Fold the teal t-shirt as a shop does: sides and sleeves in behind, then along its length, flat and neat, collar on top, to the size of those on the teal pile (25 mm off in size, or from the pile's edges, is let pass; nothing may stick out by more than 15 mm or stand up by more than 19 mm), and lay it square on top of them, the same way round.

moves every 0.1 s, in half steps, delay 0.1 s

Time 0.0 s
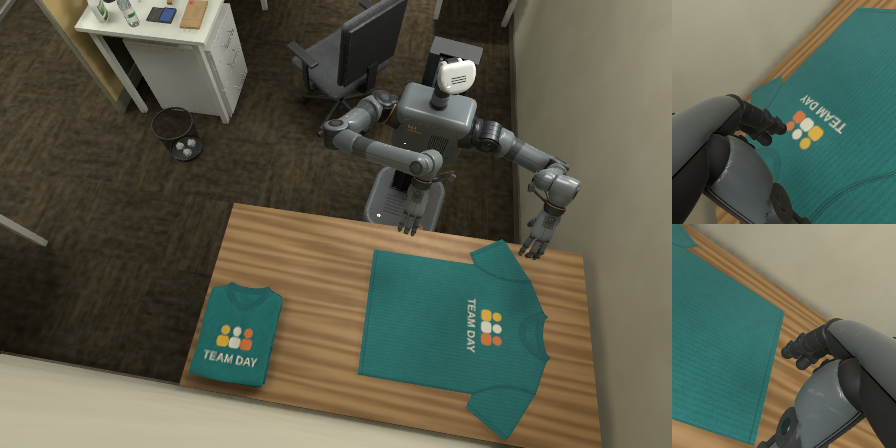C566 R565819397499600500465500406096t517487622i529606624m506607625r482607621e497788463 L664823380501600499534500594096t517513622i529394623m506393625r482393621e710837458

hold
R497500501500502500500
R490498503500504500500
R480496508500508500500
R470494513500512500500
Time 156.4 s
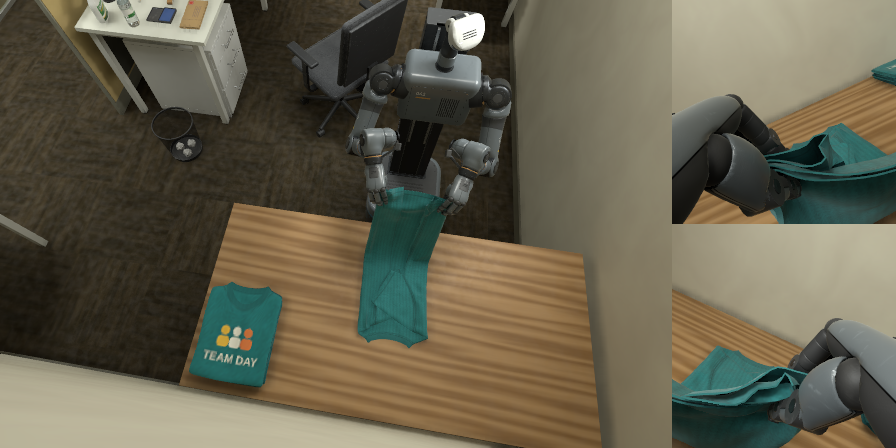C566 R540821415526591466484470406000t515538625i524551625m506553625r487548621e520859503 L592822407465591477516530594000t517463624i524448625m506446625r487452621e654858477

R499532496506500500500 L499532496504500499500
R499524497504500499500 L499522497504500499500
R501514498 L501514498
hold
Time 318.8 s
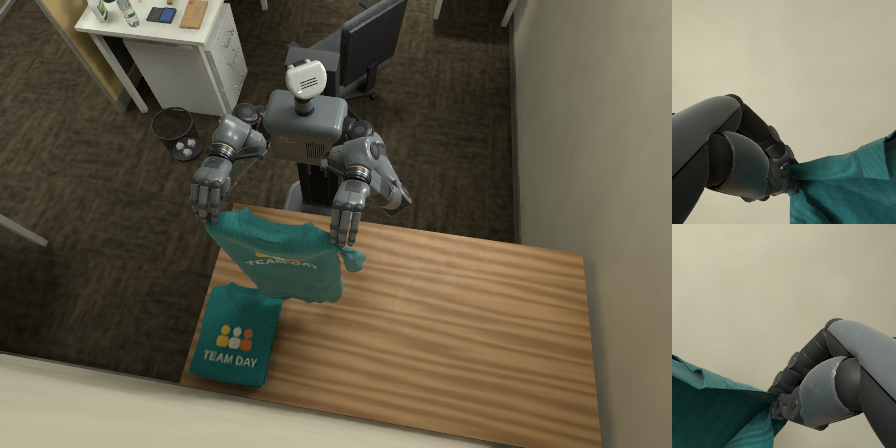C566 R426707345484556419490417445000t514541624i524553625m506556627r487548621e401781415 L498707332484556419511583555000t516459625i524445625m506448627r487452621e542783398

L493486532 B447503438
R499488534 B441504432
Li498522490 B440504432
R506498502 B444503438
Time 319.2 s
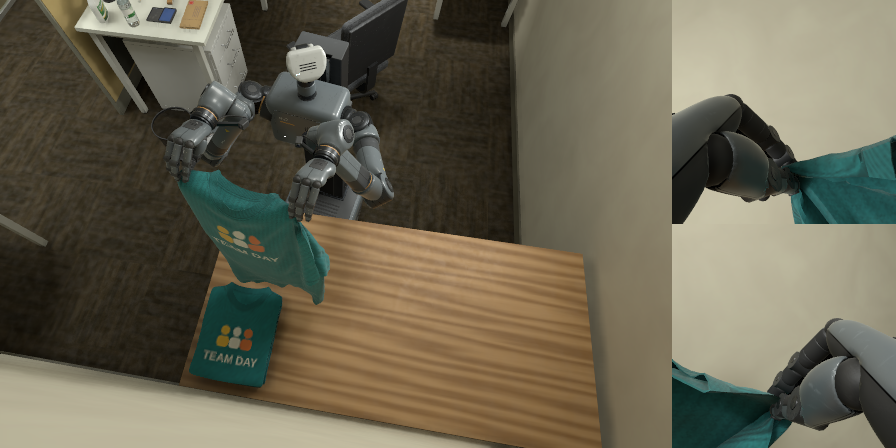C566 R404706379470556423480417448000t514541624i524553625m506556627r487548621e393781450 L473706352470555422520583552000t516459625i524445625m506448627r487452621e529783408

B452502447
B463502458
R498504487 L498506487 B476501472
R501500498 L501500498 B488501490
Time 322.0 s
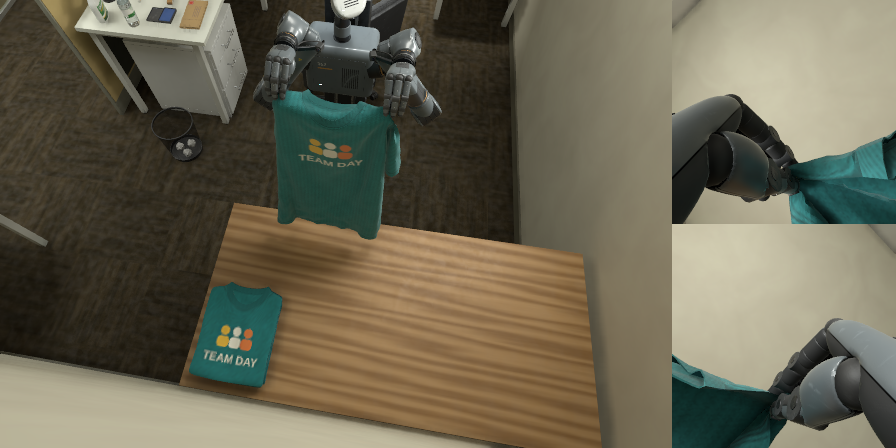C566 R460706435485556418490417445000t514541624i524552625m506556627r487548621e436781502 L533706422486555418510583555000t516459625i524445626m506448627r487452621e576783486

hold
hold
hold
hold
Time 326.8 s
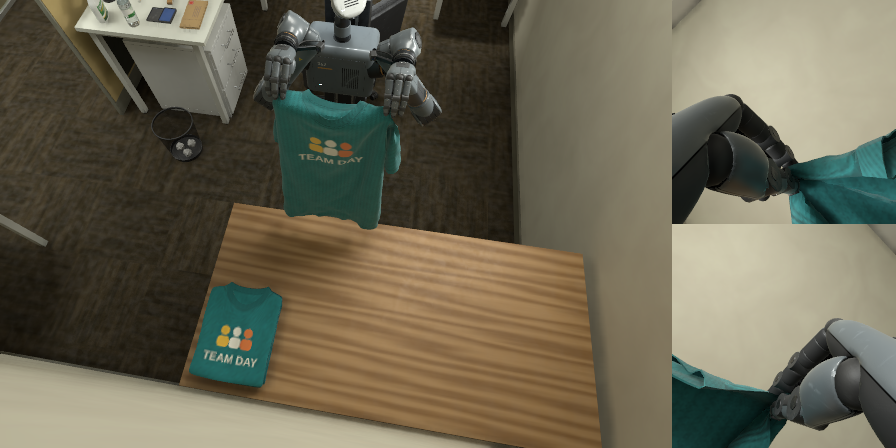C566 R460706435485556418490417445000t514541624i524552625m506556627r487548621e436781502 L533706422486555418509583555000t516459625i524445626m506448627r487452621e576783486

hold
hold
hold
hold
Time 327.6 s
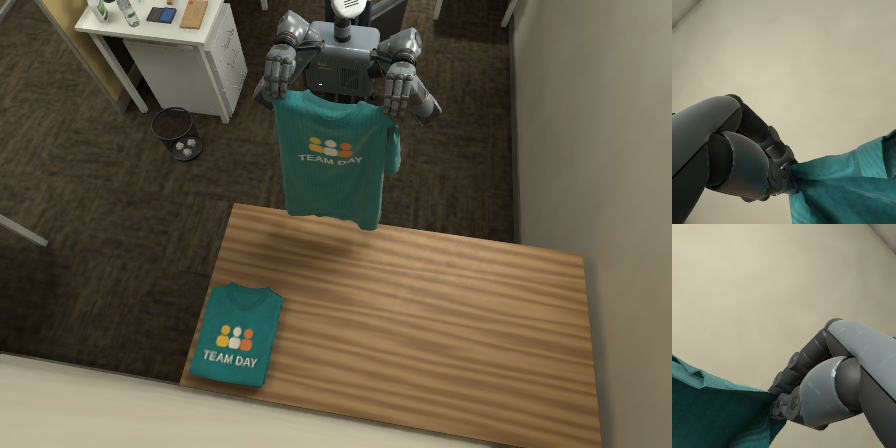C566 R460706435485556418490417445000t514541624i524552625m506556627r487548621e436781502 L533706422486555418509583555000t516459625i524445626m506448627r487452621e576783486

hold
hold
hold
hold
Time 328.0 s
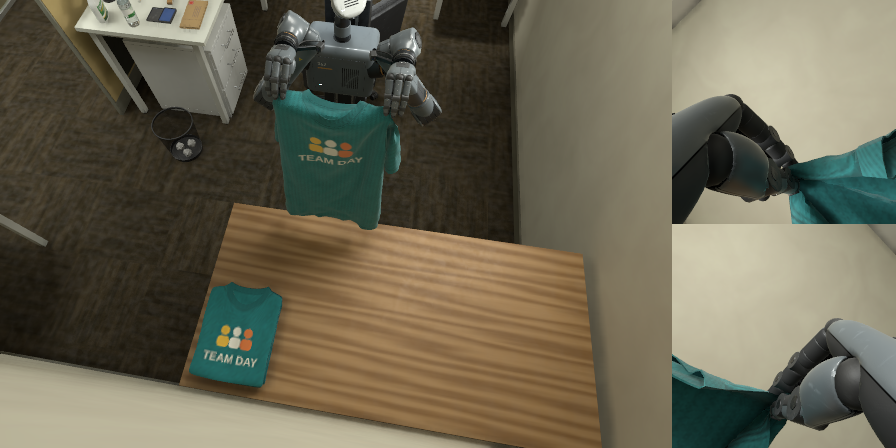C566 R460706435485556418490417445000t514541624i524552625m506556627r487548621e436781502 L533706422486555418509583555000t516459625i524445626m506448627r487452621e576783486

hold
hold
hold
hold
hold
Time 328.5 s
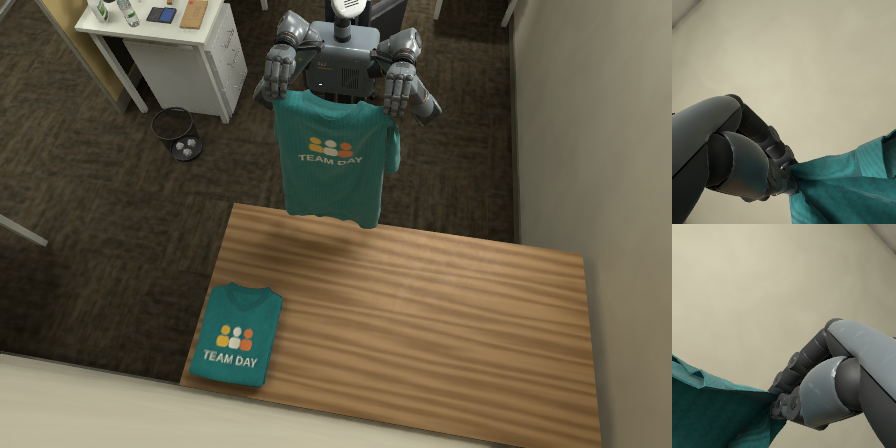C566 R460706435485556418490417445000t514541624i524552625m506556627r487548621e436781502 L533706422486555418509583555000t516459625i524445626m506448627r487452621e576783486

hold
hold
hold
hold
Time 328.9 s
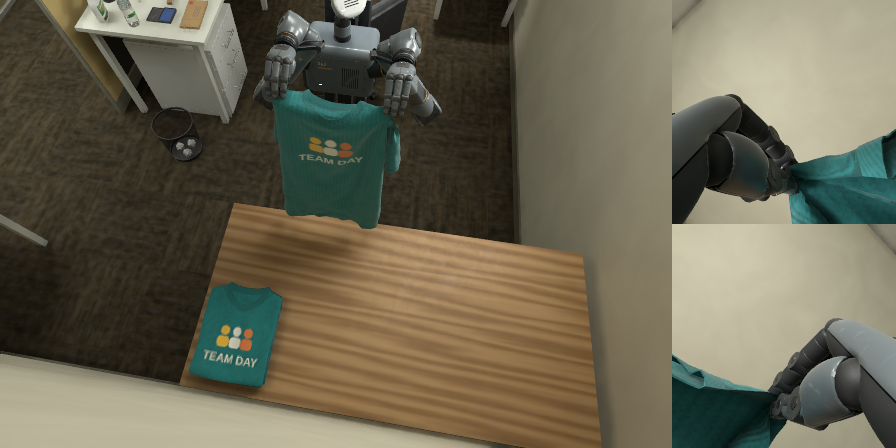C566 R460706435485556418490417445000t514541624i524552625m506556627r487548621e436781502 L533706422486555418509583555000t516459625i524445626m506448627r487452621e576783486

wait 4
R502500507 L504500508
R506500513 L508500513
R513500524498500499500 L513500524497500501500
R519502536497500501500 L519502536
R526508547497500501500 L526506547
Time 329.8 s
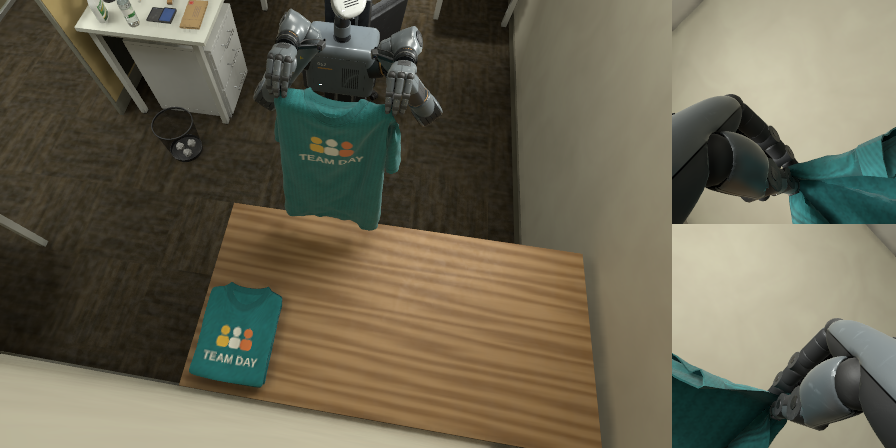C566 R462706437485555418490417446000t514541624i524552625m506556627r487548621e436781502 L535706424485555418509584554000t516459625i524445626m506448627r487452621e578784487

R528510552497500501500 L530510553498500499500
R529514550 L533512552
R529518544498500499500 L531516545498500499500
R527522533 L527520533
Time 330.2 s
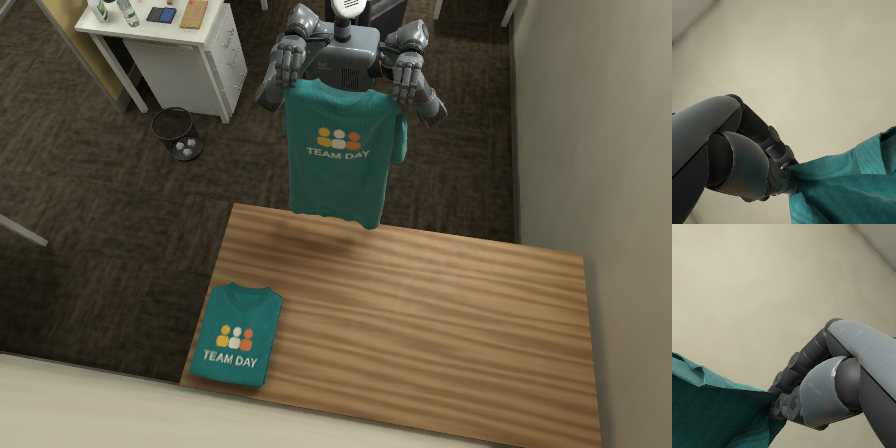C566 R467709448485553417491415447000t514541624i524552625m506556627r487548621e437784502 L541709435485553417509585552000t516459625i524445626m506448627r487452621e583788488

R522524523 L522524523
R519526513502500501500 L521528514502500501500
R520532509 L522532510
R521540507502500501500 L521538505502500501500
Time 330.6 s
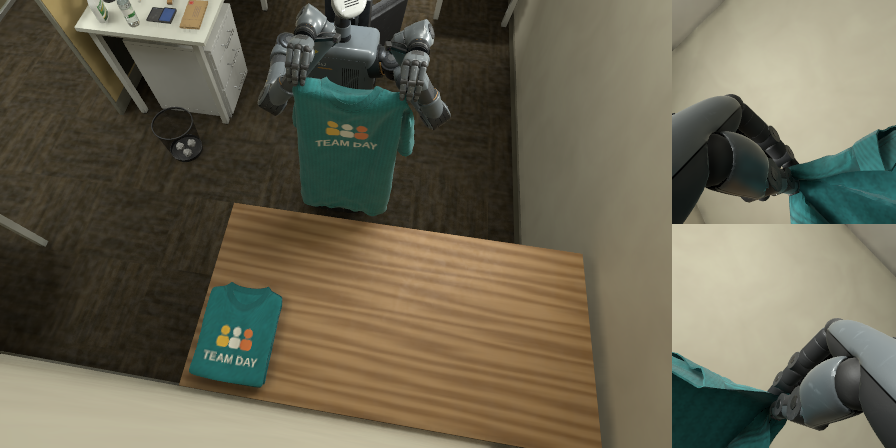C566 R472714453485553416491415448000t514541624i524552625m506556627r487548621e439787501 L546714441485553416509585552000t516459625i524445626m506448627r487452621e588794490

R520546505504500499500 L521546505504500499500
R520552503504500499500 L520552505504500499500
R518556504504500499500 L520556503504500499500
R516560503506500500500e497536501 L518560502507500498500
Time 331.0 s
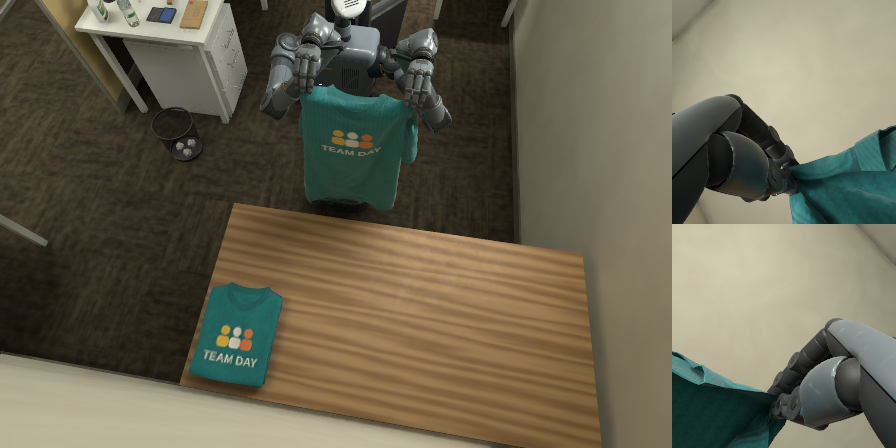C566 R477724454486555418491416446000t514541624i524552625m506556627r487548621e440794501 L550724442485555417509584554000t516459625i524445626m506448627r487452621e591803492

R516560502507500498500e495536502 L516562503507500498500
R515562501507500498500 L514562503507500498500
R513562500506500500500 L513560500507500498500
R511560500506500500500 L511558500507500498500
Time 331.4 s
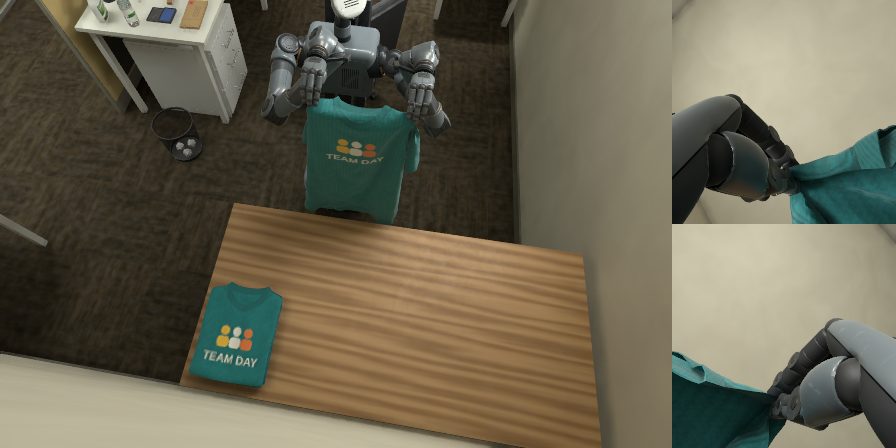C566 R481737455486558420490419442000t514541624i524552625m506556627r487548621e439803501 L554738442486558420510581557000t516459625i524445626m506448627r487452621e594815496

R508558501507500498500 L508558501507498498500
R506556500509500499500 L506556500508498501500
R504554499509500499500 L504554499509500499500
R503554499509500499500 L504554499509500499500
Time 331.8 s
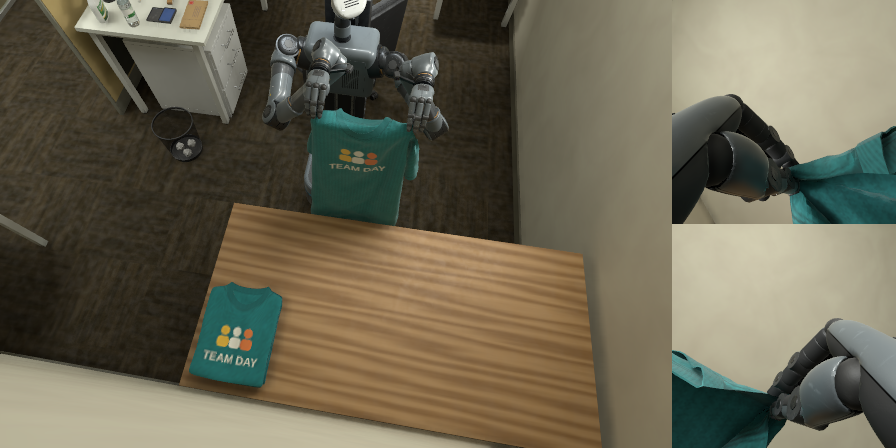C566 R483751455487563423490422438000t514541624i524552625m506556627r487548621e439812503 L556750442487562423510578562000t516459625i524445626m506448627r487452621e595825501

R504554499509500499500 L504554499509500499500
R504554499509500499500 L504554499509500499500
R503554499509500499500e492528512 L503554499510500497500
R503554499511500498500 L503554499511500498500
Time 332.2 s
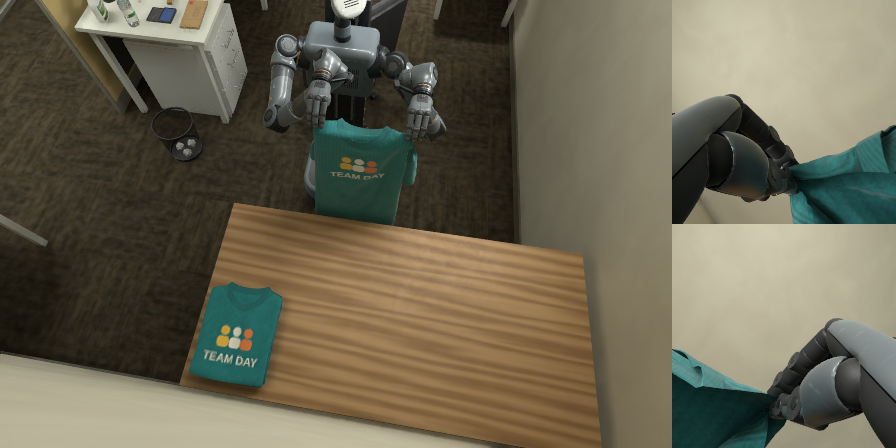C566 R484763455487567427489426433000t514541624i524552625m506556627r487548621e438820505 L557763442487567427511574566000t516459625i524445626m506448627r487452621e595833506

R503556499511500498500 L503554499511500498500
R503556499511500498500 L503554499511500498500
R503554499511502498500 L503556499511500498500
R503554499511500498500 L501556498511500498500
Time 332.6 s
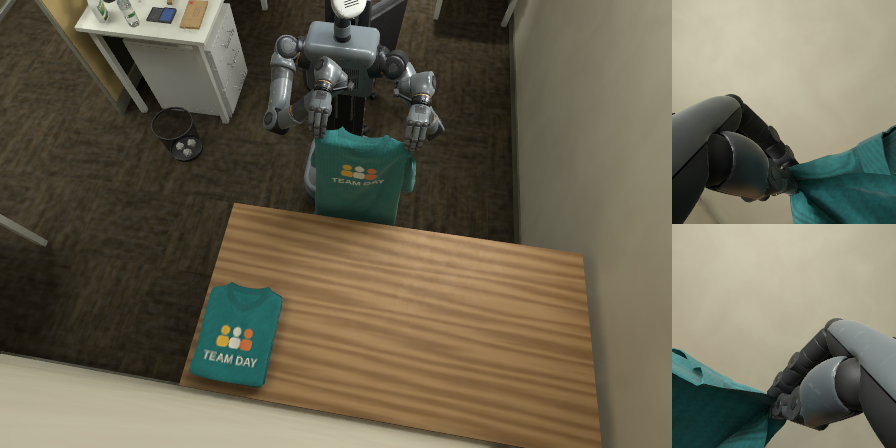C566 R484775454489573433488432428000t514541624i524552625m506556627r487548621e437827508 L558775442488573433512568572000t516459625i524445626m506448627r487452621e596839512

R501554498511500498500 L501554498511500498500
R499556497511500500500 L500554500511500498500
R499556497511500500500e490526518 L500554500511500498500
R499554497511500498500e490524518 L501554498511500498500
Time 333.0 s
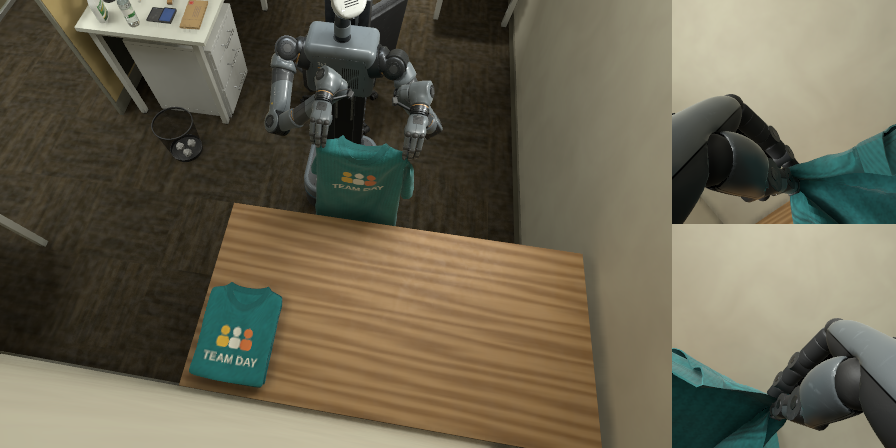C566 R484788454489579439487438422000t514541624i524552625m506556627r487548621e437834512 L558787441490579439514561578000t516459625i524445626m506448627r487452621e596845518

R499554497511500498500 L499554496511500498500
R499556496511500498500 L498556495511500498500
R498556493511500498500 L498556495511500500500
R498556493511500498500 L498556493511500498500
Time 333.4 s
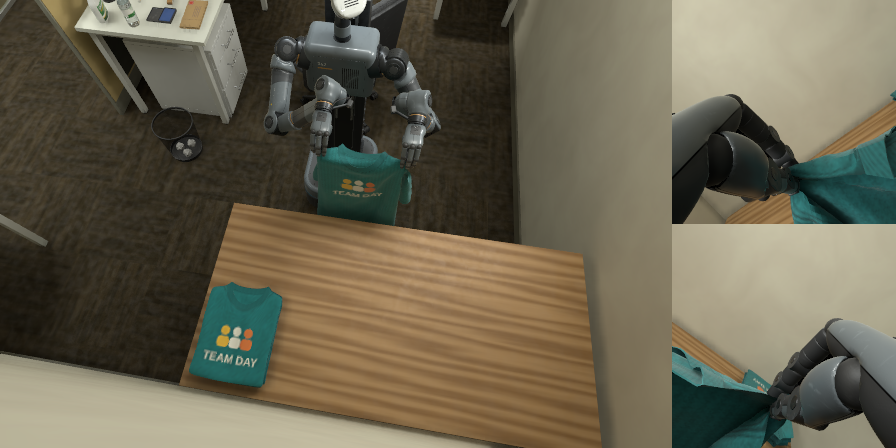C566 R484800453491584446486445417000t514541624i524552625m506556627r487548621e435840516 L558800441491584446515554583000t516459625i524445626m506448627r487452621e596849523

R499556491511500498500 L499556491511500498500
R498556489513500498500 L498556489511500498500
R498554489513500498500 L498554489511500498500
R498552489511500498500e490514516 L498554489511500498500
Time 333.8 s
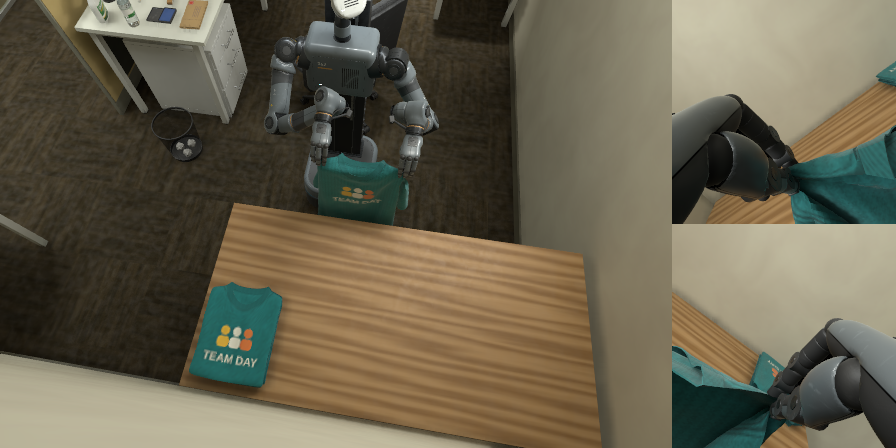C566 R484813451492589454485453413000t514541624i524552625m506556627r487548621e434845521 L557813439492588454515547587000t516459625i524445626m506448627r487452621e595853528

R498552489509500499500 L498552489511500498500
R496552486509500499500 L496550486511500500500
R495550483510500497500 L497550484509500499500
R496550482510500497500 L496550482509500499500
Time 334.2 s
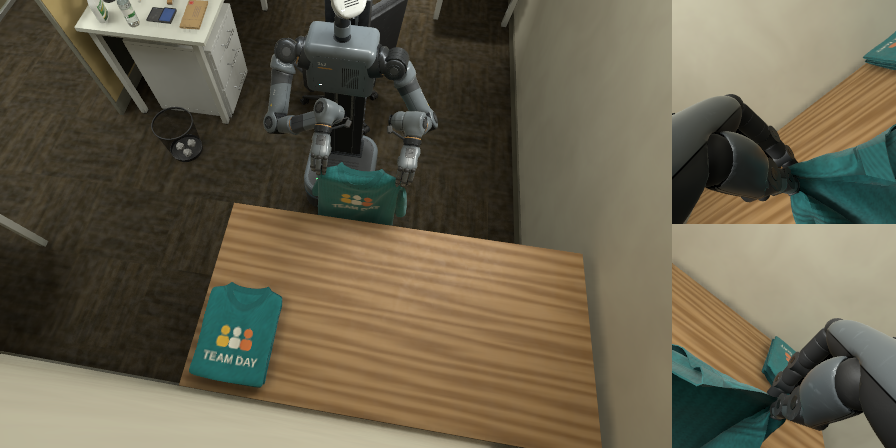C566 R484824449493592461484461409000t514541624i524552625m506556627r487548621e432849524 L557824436493592462516539591000t516459625i524445626m506448627r487452621e595854531

R495548477509500499500 L495548479509500499500
R495548473507500498500 L493546472507500498500
R494548468507500498500 L494546468507500498500
R493546466507500498500 L493546466507500498500
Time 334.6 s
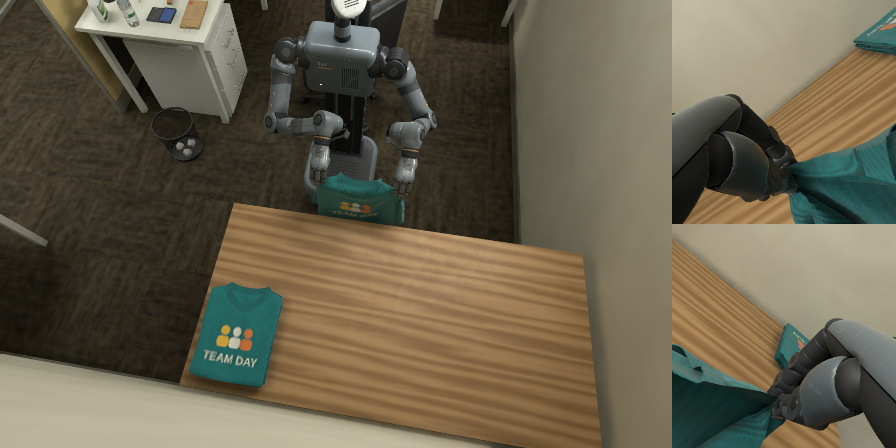C566 R483835444494594467484467407000t514541624i524552625m506556627r487548621e432851527 L556835431494594468516533593000t516459625i524445626m506448627r487452621e594855531

R492542461507500498500 L492546461507500498500
R491540459506500500500 L491542459507500498500
R491538459506500500500 L491538459506500500500
R491536459507500498500e500490489 L491534459504500499500
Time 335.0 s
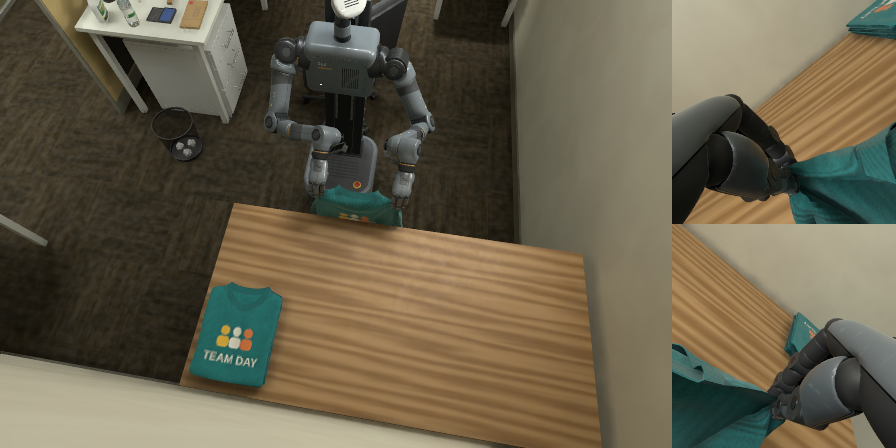C566 R481845436495596473484472405000t514541624i524552625m506556627r487548621e432851527 L555845423495596473516527595000t516459625i524445626m506448627r487452621e591855528

R493534459505500498500e500488487 L491534459505500498500
R492530457505500498500 L492530457507500498500
R493528455507500498500 L490530456507500498500
R491526454507500498500 L491528454506500500500
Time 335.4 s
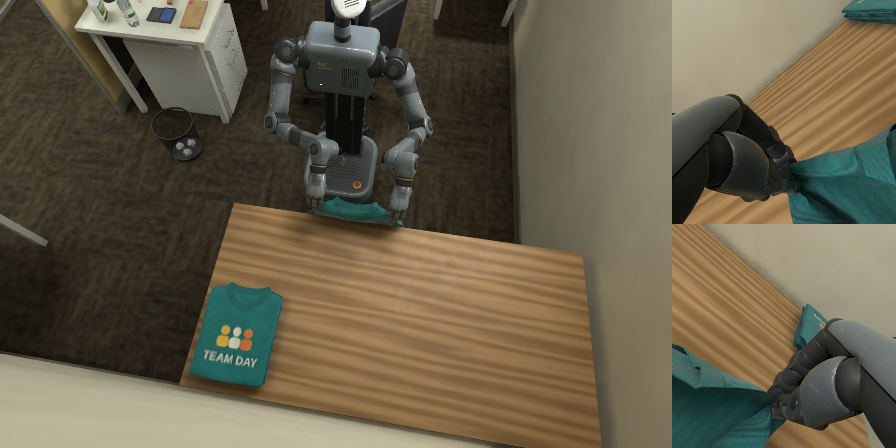C566 R480853426496597478483478404000t514541624i524552625m506556627r487548621e433848524 L553853414496598478517522596000t516459625i524445626m506448627r487452621e588853521

R491526452505500498500e500474475 L491526452504500499500
R490524450504500499500e494464470 L490522450505500498500
R488520451504500499500e502466471 L489520452505500498500
R490514456504500499500e511472476 L490516456504500499500
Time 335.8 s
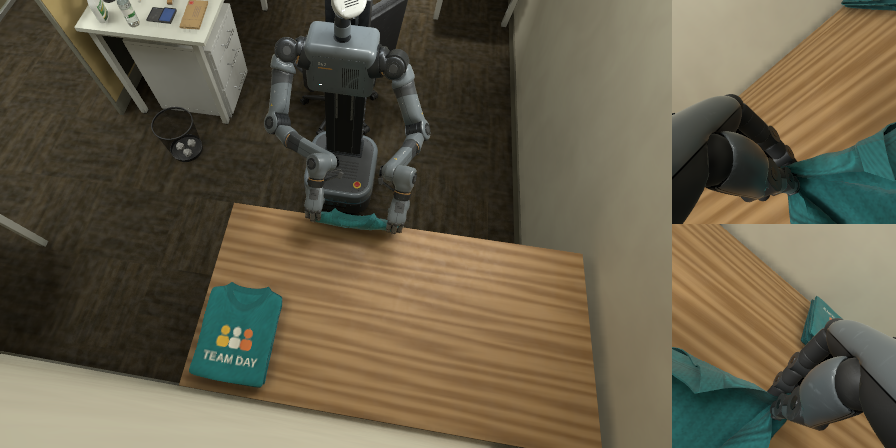C566 R478859416497598483483483403000t514541624i524552625m506556627r487548621e434843519 L551859403497599483517517597000t516459625i524445626m506448627r487452621e584850514

R495510466503500499500e513478481 L493512466
R497506478503500499500e507482487 L496506475502500501500
R496502486e500486489 L498502487
Re496492494 L499500496
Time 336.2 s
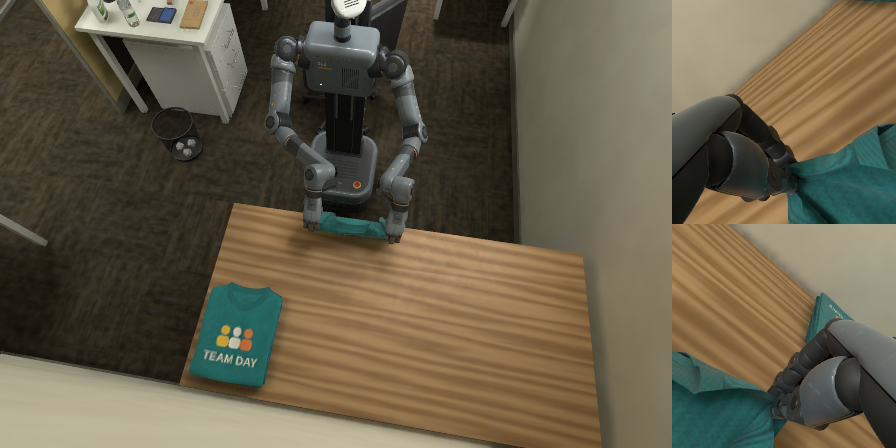C566 R477862408497599486483486402000t514541624i524552625m506556627r487548621e436837514 L550862395497599486517514598000t516459625i524445626m506448627r487452621e580846507

R499500497
hold
L500500500
hold
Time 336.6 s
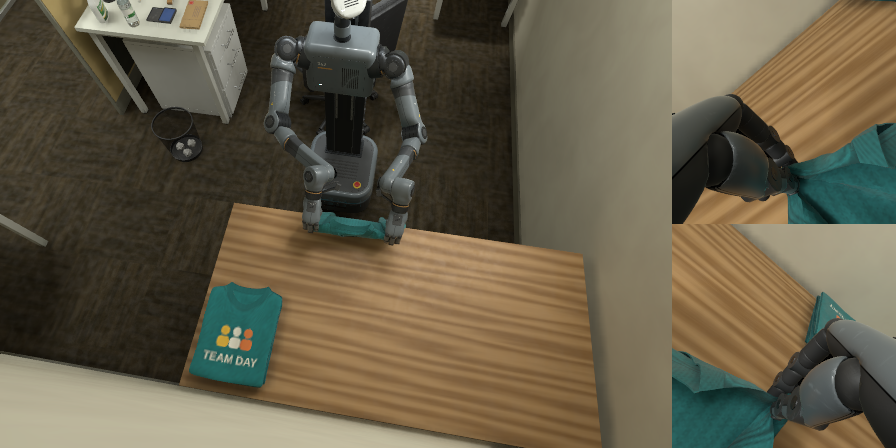C566 R476862407497599486483486402000t514541624i524552625m506556627r487548621e436836514 L550862395497599486517514598000t516459625i524445626m506448627r487452621e579846507

hold
hold
hold
hold
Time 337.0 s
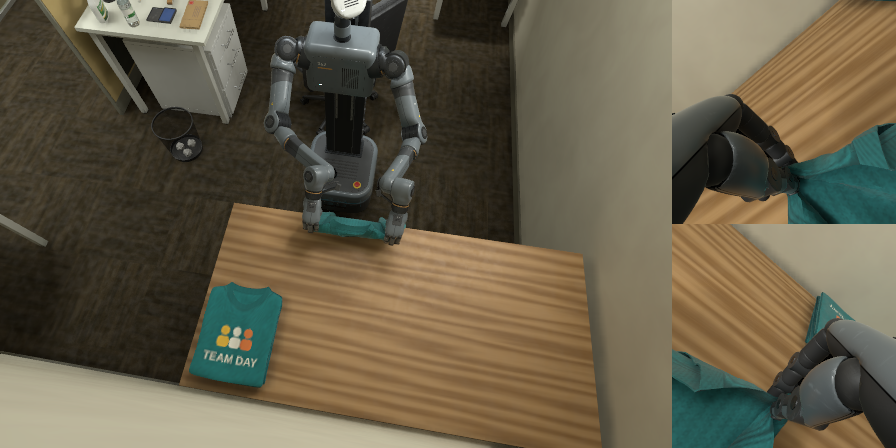C566 R476862407497599486483486402000t514541624i524552625m506556627r487548621e436836514 L550862395497599486517514598000t516459625i524445626m506448627r487452621e579846507

hold
hold
hold
hold
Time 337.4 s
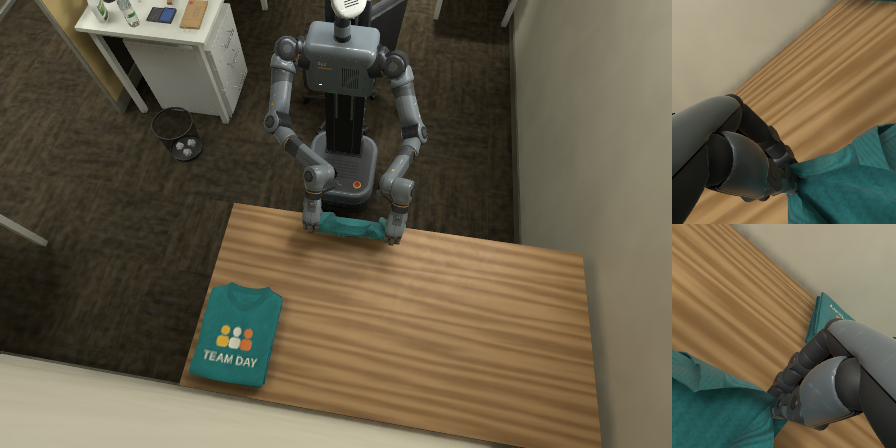C566 R476862407497599486483486402000t514541624i524552625m506556627r487548621e436836514 L550862395497599486517514598000t516459625i524445626m506448627r487452621e579846507

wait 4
B501500500
hold
B502500500
B503500500
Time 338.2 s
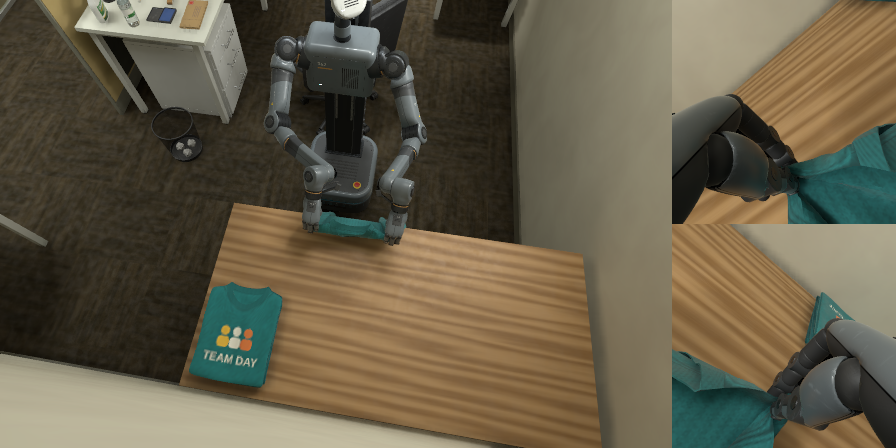C566 R476862407497599486483486402000t514541624i524552625m506556627r487548621e436836513 L550862394497599486517514598000t516459625i524445626m506448627r487452621e579846506

B504500500
R500500500 B504500501
B504500501
B504500501
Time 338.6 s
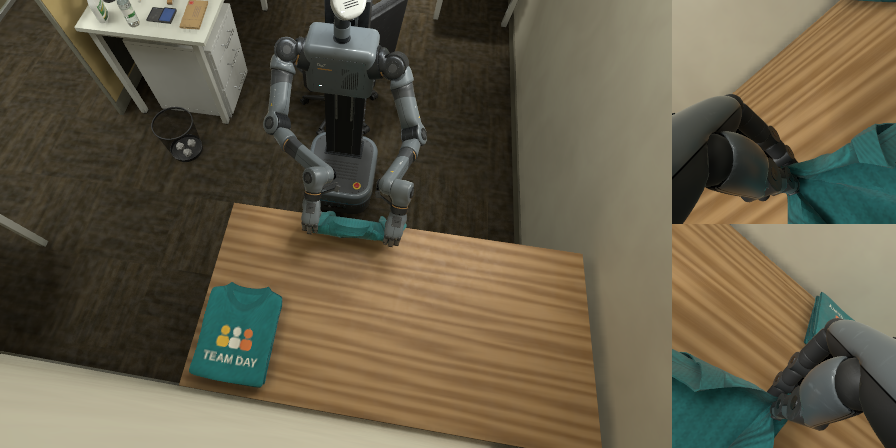C566 R476862405497599486483486402000t514541624i524552625m506556627r487548621e435836512 L549862393497599486517514598000t516459625i524445626m506448627r487452621e579846505

B505500501
B506500501
B507500501
B507500501
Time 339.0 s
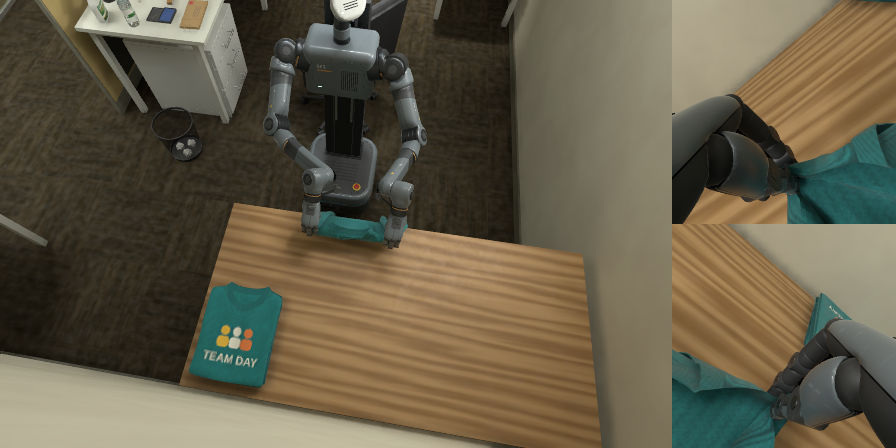C566 R475862404497599486483486402000t514541624i524552625m506556627r487548621e435836510 L549862391497599486517514598000t516459625i524445626m506448627r487452621e578846503

B507500501
B507500501
B508500501
B509500501
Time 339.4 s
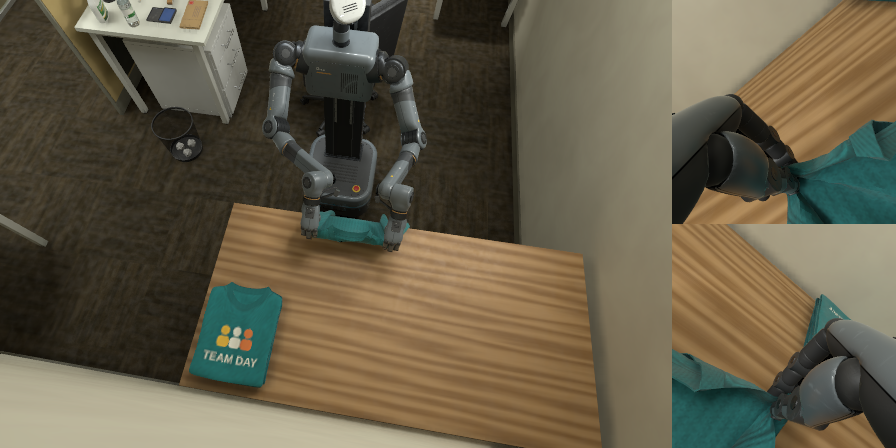C566 R475862400497599486483486402000t514541624i524552625m506556627r487548621e434836507 L548862388497599486517514598000t516459625i524445626m506448627r487452621e578846500

B510500500
B510500500
B510500501
B510500501
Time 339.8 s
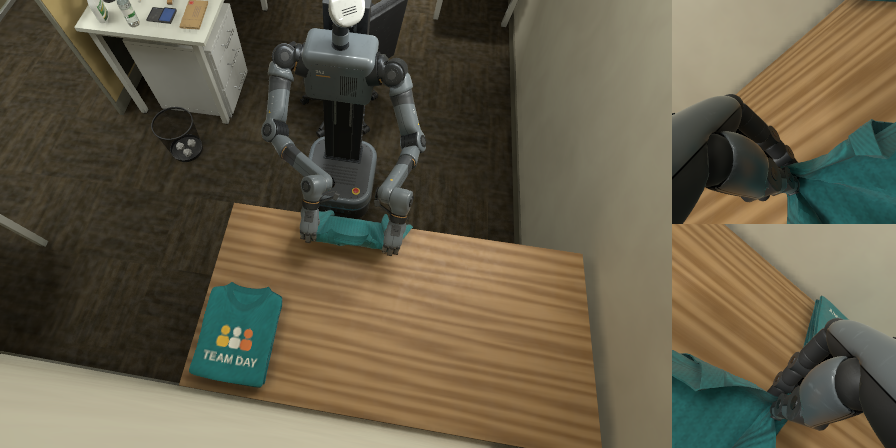C566 R474862396497599486483486402000t514541624i524552625m506556627r487548621e434836503 L547862383497599486517514598000t516459625i524445626m506448627r487452621e577846496

B511500501
B512500500
B512500500
B512500501
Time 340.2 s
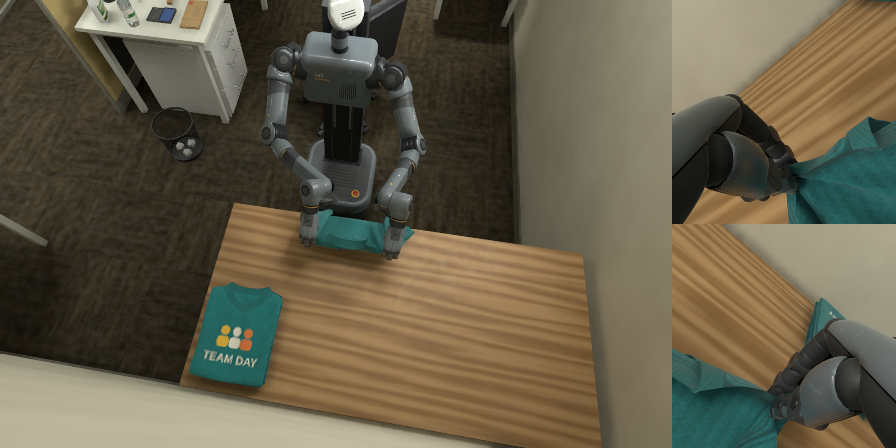C566 R474862392497599486483486402000t514541624i524552625m506556627r487548621e433836498 L547862379497599486517514598000t516459625i524445626m506448627r487452621e576846491

B513500501
B513500501
B513500501
B514500501
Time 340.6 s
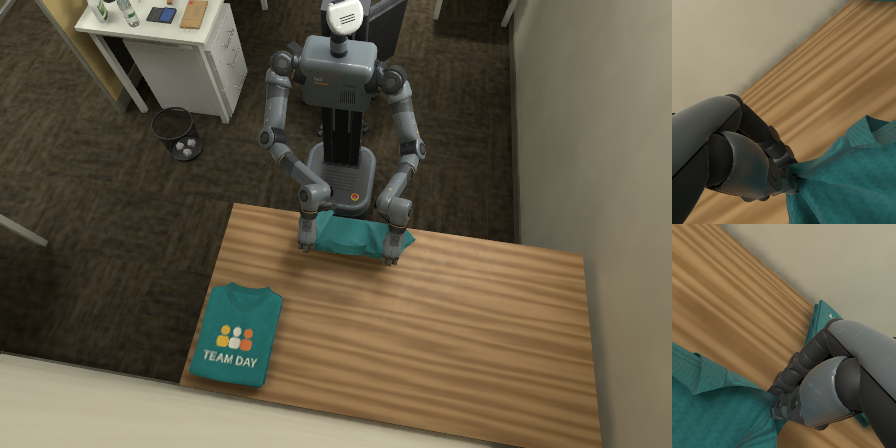C566 R473862386497599486483486402000t514541624i524552625m506556627r487548621e432836493 L546862373497599486517514598000t516459625i524445626m506448627r487452621e576846486

B514500500
B514500501
B515500501
B515500501
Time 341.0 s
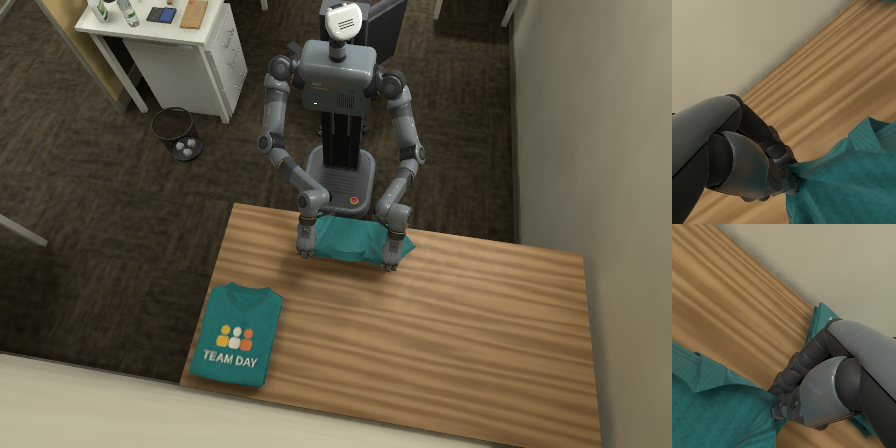C566 R472862380497599486483486402000t514541624i524552625m506556627r487548621e431836487 L545862367497599486517514598000t516459625i524445626m506448627r487452621e575846480

B515500501
B516500501
B516500500
B516500501
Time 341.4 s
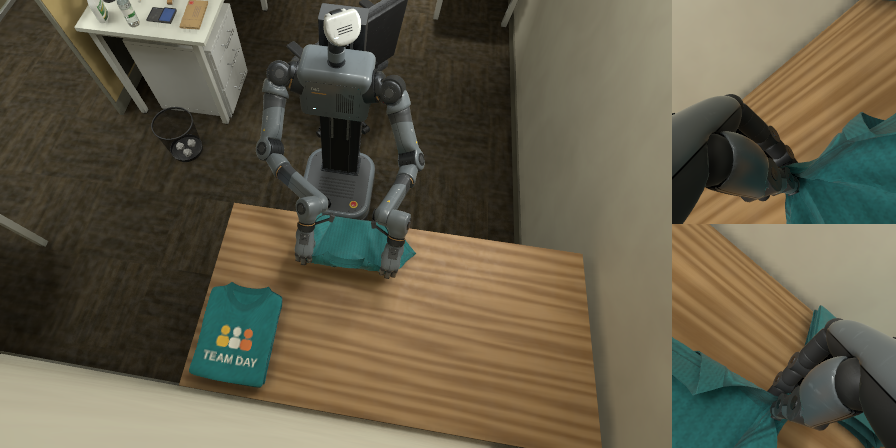C566 R471862374497599486483486402000t514541624i524552625m506556627r487548621e430836480 L544862361497599486517514598000t516459625i524445626m506448627r487452621e573846473

B516500501
B517500501
B517500500
B517500501
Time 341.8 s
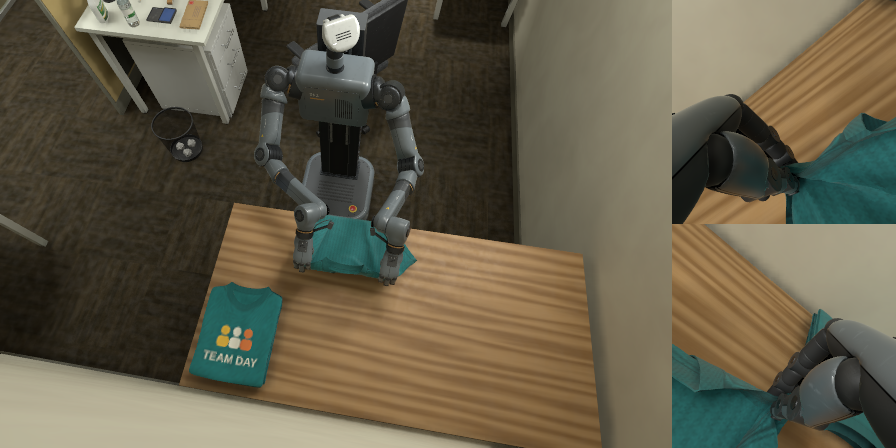C566 R469862367497599486483486402000t514541624i524552625m506556627r487548621e429836473 L543862354497599486517514598000t516459625i524445626m506448627r487452621e572846466

B517500501
B517500501
B517500500
B517500500
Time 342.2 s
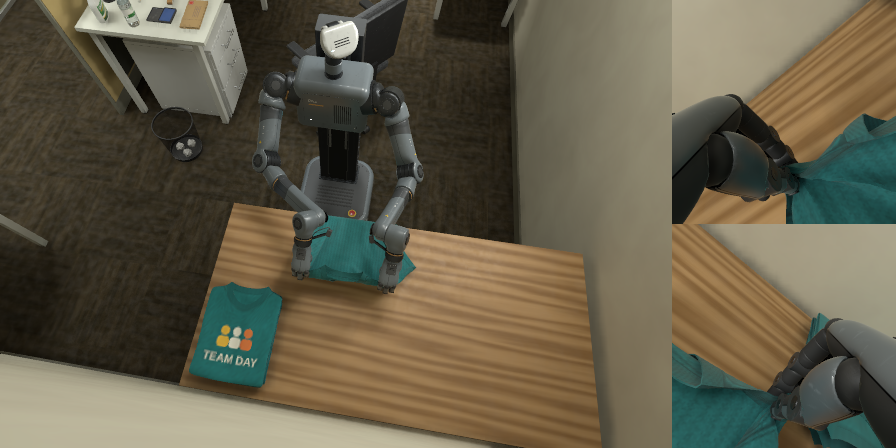C566 R468862359497599486483486402000t514541624i524552625m506556627r487548621e427836466 L542862347497599486517514598000t516459625i524445626m506448627r487452621e571846459

B518500500
B518500501
B518500501
B517500501
